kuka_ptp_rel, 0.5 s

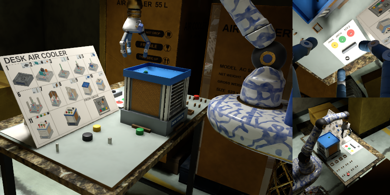R joints -3 34 5 73 -2 73 -14, 594 58 256, -1 1 -100, 93 37 0, 79, tips 0 -56 147, 38 22 147, -37 22 147. Torso joints 540. Base. Camera -36 998 437, 48 -82 -32, -85 -52 6

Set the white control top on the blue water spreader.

PTP_REL {A1 0.43, A2 22.66, A3 -3.87, A4 -29.46, A5 1.67, A6 6.76, A7 11.78}
GRIP(45.1)
SET_thumb({thumb_x 0.0, thumb_y 18.2, thumb_z 0.0})
SET_index({index_x -8.9, index_y -5.2, index_z 0.1})
SET_middle({middle_x 8.9, middle_y -5.3, middle_z 0.1})
